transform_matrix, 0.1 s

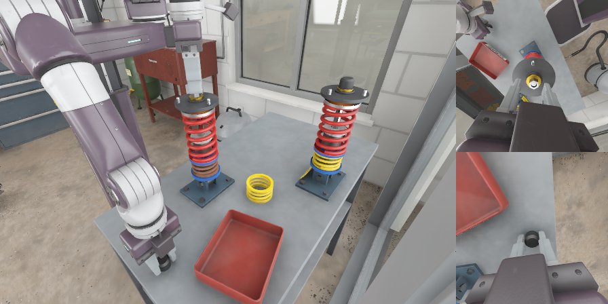R 548 -194 25, -2 -1 -100, 0 -100 1, 29. L 447 37 321, 0 0 -100, -74 68 0, 46. Base. Camera 838 -279 479, -57 59 -57, 74 67 -4
right matrix: 1.000 0.001 -0.016 0.548 0.001 -1.000 -0.006 -0.194 -0.016 0.006 -1.000 0.025; gripper: 0.029
left matrix: -0.676 -0.737 -0.002 0.447 -0.737 0.676 0.001 0.037 0.001 0.003 -1.000 0.321; gripper: 0.046
base: 0.000 0.000 0.000

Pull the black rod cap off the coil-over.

right matrix: 1.000 0.000 -0.012 0.548 0.000 -1.000 -0.003 -0.193 -0.012 0.003 -1.000 0.017; gripper: 0.019
left matrix: -0.899 -0.437 -0.003 0.448 -0.437 0.899 -0.006 0.037 0.005 -0.004 -1.000 0.321
